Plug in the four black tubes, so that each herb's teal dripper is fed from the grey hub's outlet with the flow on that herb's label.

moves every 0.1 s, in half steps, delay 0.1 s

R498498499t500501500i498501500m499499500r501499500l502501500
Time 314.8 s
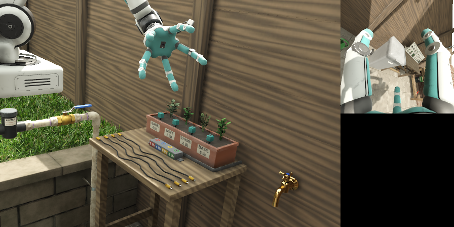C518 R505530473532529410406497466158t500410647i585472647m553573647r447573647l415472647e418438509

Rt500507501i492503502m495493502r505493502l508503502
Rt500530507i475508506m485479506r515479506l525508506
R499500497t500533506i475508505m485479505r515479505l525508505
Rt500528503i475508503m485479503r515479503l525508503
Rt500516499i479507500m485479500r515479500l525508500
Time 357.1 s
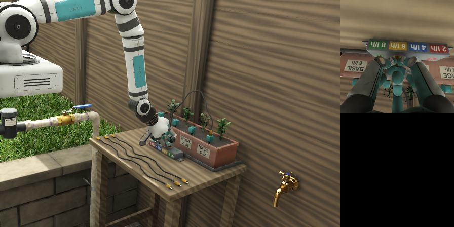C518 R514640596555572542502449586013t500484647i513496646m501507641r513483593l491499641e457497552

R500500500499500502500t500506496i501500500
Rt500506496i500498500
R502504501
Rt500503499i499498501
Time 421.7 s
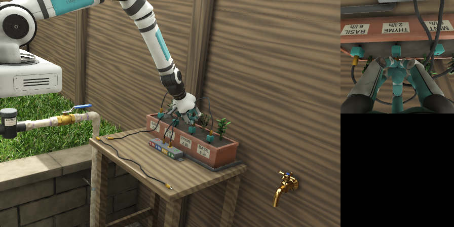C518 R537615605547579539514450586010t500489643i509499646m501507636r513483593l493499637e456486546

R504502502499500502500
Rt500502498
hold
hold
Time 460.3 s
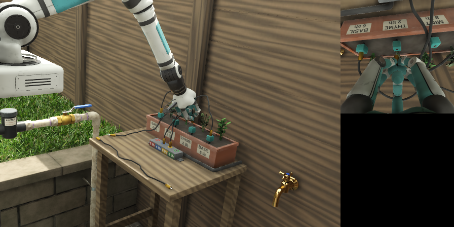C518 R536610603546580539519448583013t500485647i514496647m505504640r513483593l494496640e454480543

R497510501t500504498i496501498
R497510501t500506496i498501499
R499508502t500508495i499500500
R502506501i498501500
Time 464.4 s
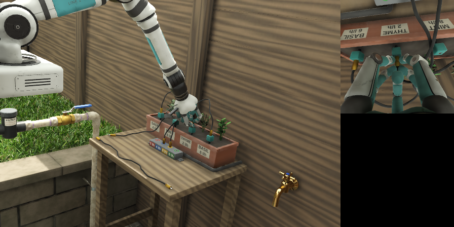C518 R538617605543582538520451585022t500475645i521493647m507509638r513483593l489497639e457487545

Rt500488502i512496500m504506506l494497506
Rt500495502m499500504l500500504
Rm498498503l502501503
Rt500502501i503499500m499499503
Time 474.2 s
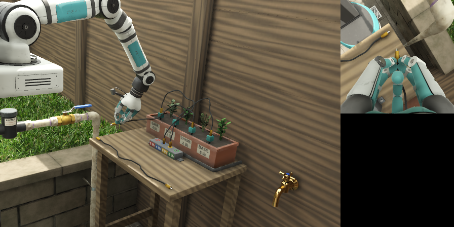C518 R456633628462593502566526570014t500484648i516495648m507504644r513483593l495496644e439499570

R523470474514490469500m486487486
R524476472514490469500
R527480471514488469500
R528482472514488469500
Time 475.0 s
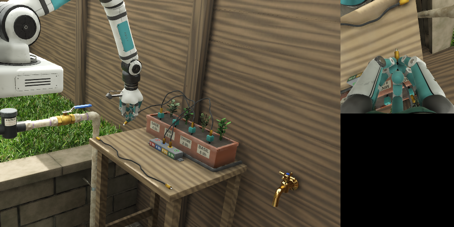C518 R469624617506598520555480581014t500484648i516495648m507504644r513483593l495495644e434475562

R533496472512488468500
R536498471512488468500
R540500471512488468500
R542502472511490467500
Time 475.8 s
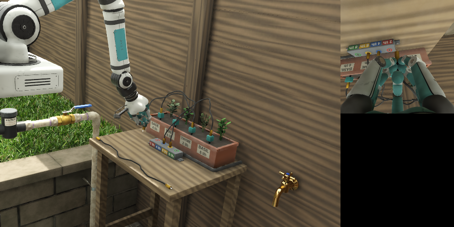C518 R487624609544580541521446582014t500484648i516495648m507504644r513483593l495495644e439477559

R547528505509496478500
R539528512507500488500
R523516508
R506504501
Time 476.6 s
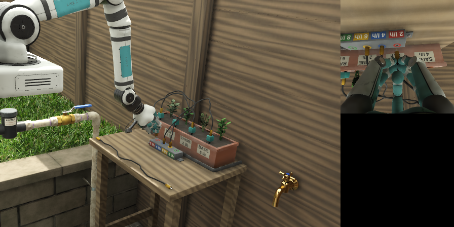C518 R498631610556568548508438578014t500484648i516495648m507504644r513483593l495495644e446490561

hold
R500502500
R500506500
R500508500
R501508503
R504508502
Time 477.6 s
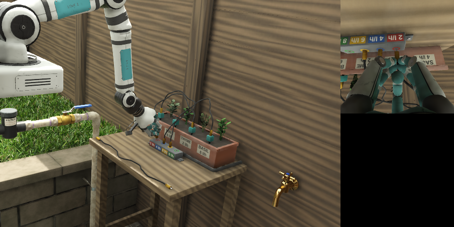C518 R499634612556568548508438578014t500484648i516495648m507504644r513483593l495495644e446493562

R502502501
R501504498
R499506497
R498506495
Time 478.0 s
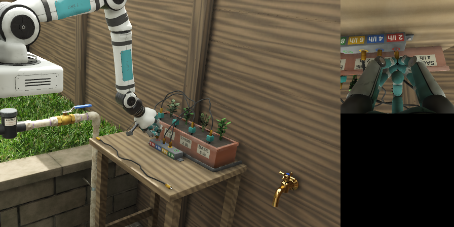C518 R500635612556568548508438578014t500484648i516495648m507504644r513483593l494495644e446494562

hold
hold
Rt500504498l519508485
R499504497t500504497m486485485
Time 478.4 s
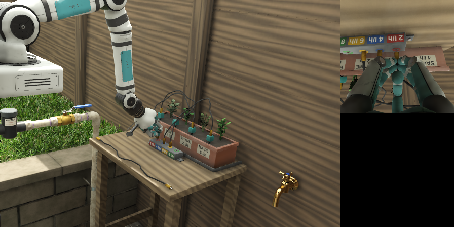C518 R500635612556568548508438578014t500484648i516495648m506504644r513483593l493496645e447494562

Rt500505497
Rt500503498
Rt500501500
hold
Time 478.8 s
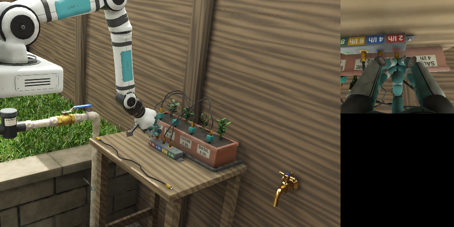C518 R500635612556568548508438578013t500485647i515495648m506505644r513483593l492496645e447494562

Rm487485485
Rt500502499
Rt500504498m487485485
Rt500506497
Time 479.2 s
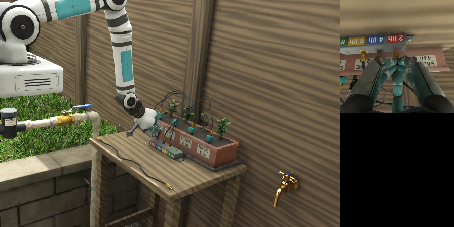C518 R500635612556568548508438578013t500484647i515495648m505505643r513483593l493495645e447494562

Rt500505498m487484485l519509485
Rt500503499
R497500496t500502500
R497494496t500501499
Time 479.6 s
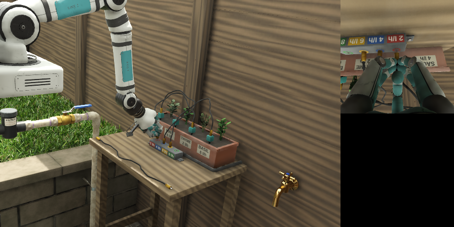C518 R500635612556568548508438578013t500485647i515495648m505505643r513483593l492495645e447494562

R499490497t500502499
R499488497i498501499
Rt500502499
hold
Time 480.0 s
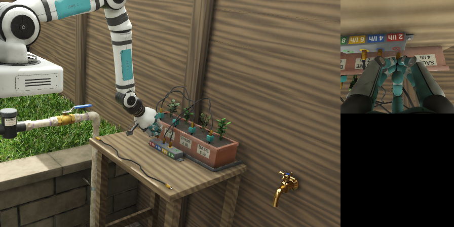C518 R500634612556568548508438578013t500484648i515495648m506504643r513483593l493494645e446493562

R501500498
R503502499
R503502499
R502502501
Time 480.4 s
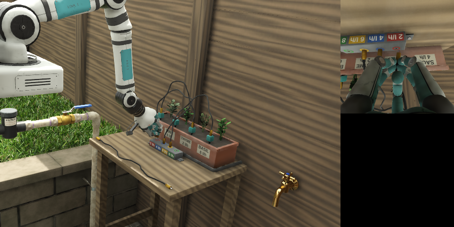C518 R500634612556568548508438578014t500484648i515495648m506504643r513483593l493494645e446493562

R502504501
R501504498
R500504496
Ri499501499
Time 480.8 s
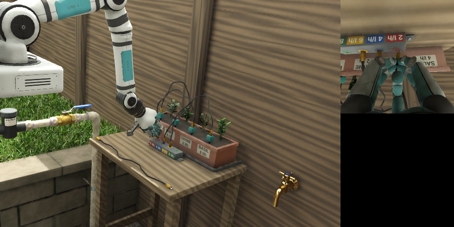C518 R500635613556568548508438578014t500484648i515495648m506504643r513483593l493494645e447494562

R499502497
hold
hold
Rm487485485
R499498497
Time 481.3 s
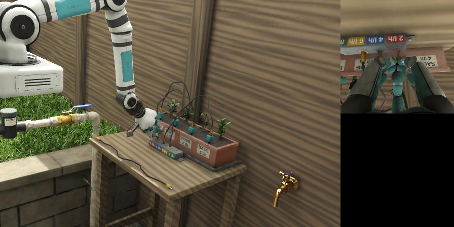C518 R500635612556568548508438578013t500484648i515495647m505504643r513483593l493494645e447495562

R499490497
R497484496
R493482492i498501499
R489486487m486485485
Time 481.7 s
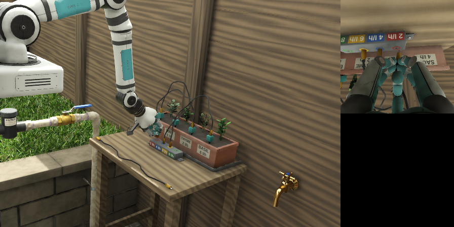C518 R500634612556568548508438578013t500484648i515495648m506504643r513483593l493494645e446493562

R491490491
hold
hold
R503500499490490497500
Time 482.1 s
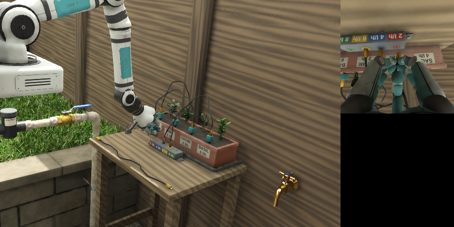C518 R498632611556568548508438578013t500484648i515495648m506504643r513483593l493494645e446491562

R502500501480480496500
R504498502476476494500
R502496501476474494500
R502498501474474493500
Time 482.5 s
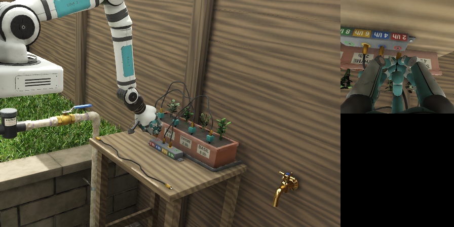C518 R499633612552572546497448585013t500484648i515495648m506504643r513483593l493494645e446490561

R502498501476476494500
R500498500486486497500
hold
hold
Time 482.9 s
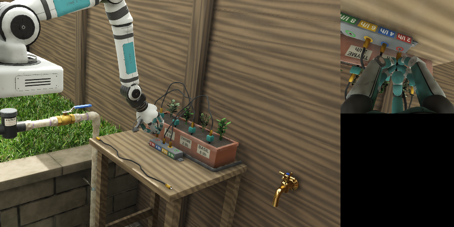C518 R499633612548577542481463591013t500484648i515495648m506504643r513483593l493494645e445488560

R504502497
R507506499
R506508501
R505506503
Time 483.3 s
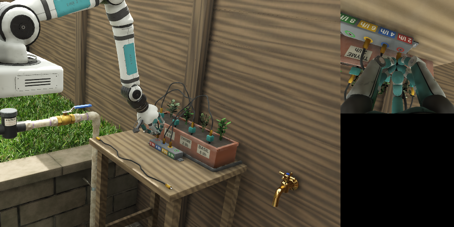C518 R500634612548577542481463591013t500484648i515495648m506504643r513483593l493494645e446489561

R504504502
R502502501
R502502501
R502502501
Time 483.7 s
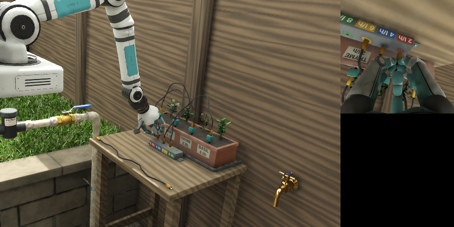C518 R500635613548577542481463591013t500484648i516495648m506504643r513483593l493494645e446491561

R503506499i496502498
R501508498i494503497
Ri492503496
Ri490502496
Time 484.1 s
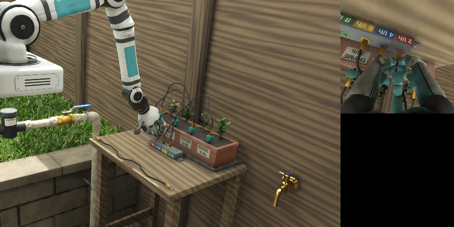C518 R501636614548577542481462591013t500484648i516496647m505504643r513483593l492494645e446492561

Ri488502495l519509485
Ri487501494
Ri486501493
R500502496i485500492l519509485
R499502493504500502500
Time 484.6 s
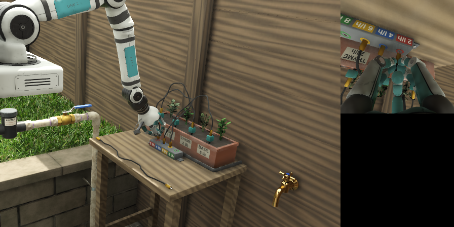C518 R501636614548577542481462591013t500484647i514496647m504505643r513483593l491495645e446492561

R498504487505500503500i485499491
R496504486507500504500
R496506491i491503494m489484485
R498510495i495505496l519508485
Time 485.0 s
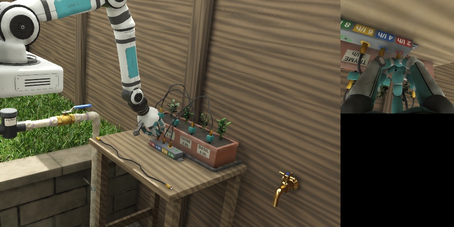C518 R500636612546577545482459589012t500484647i509493644m503505643r513483593l491495645e448492560

R498514495i499507499
R498516495i503505502
R497518494i504502502m489484485
R497522494i502500501l519508485
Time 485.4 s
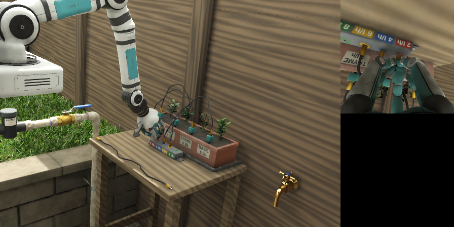C518 R500637612547576545482458589012t500485647i511496645m502505642r513483593l490495644e448493560

R495524493m490483484
R495526493
R495528493l519507486
R495532493l519507486
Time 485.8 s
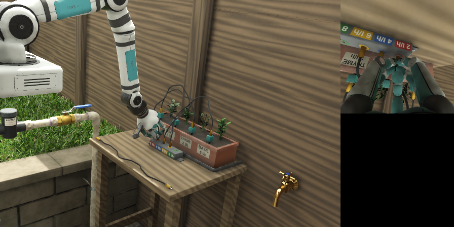C518 R500639612547575546481458589012t500485647i513496646m501506641r513483593l488496643e448495561

R497530494t500501499
R498532490l519507485
R498534490t500502499
R503500499500500500500t500501500
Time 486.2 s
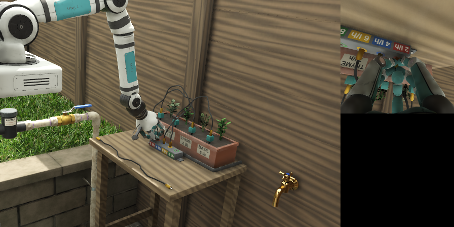C518 R499640612547575546481458588012t500486646i513496646m499507640r513483593l486497642e448496561

Rt500499500
Rt500499501
hold
Rt500502500
Rt500504499m491484486
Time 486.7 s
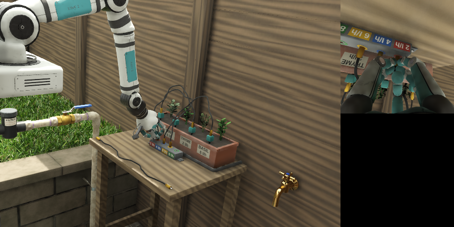C518 R499639613548575546480458588011t500485647i513496646m501504640r513483593l488494642e448495561

Rt500493500i510496500m499498498l506504499
Rt500485498m507508501l499502503
Rt500484497i510497500l496501504
Rt500482498i512496500m509510503l495499504
Rt500488501i513496501m506508505
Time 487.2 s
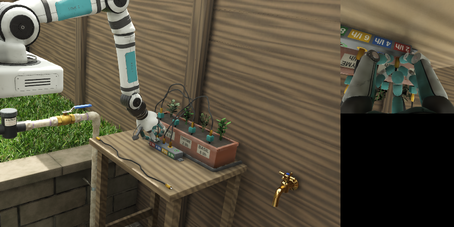C518 R500640612547575546481458589026t500471645i522493646m506511640r513483593l486495645e448496561

Rt500494502i513496500m503504504l498499501
Rt500495504i514495501
Rt500496504i516494502
Ri521492504
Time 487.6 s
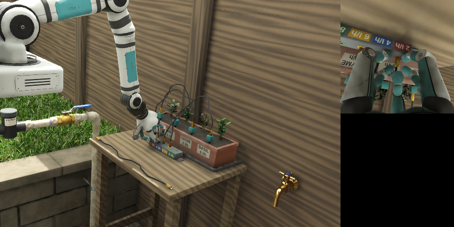C518 R500640612547575546481458589035t500464647i529491643m511517645r513483593l483494646e448496561

Ri523491504
Rt500496501i521491504m500499500
Rt500497499i519491504
hold
R493504492
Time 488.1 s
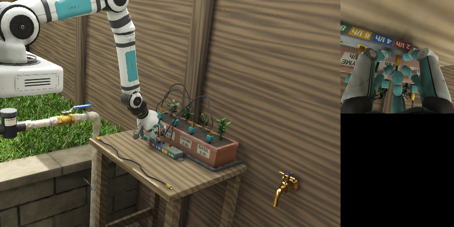C518 R500639613547575546481458588036t500462648i533490644m511516645r513483593l483494646e448495561

R483480482499500502500t500503499i503499504
R470452471498500504500i500499504
R461424466t500502499i496501503
R464430470i497501500m500499501
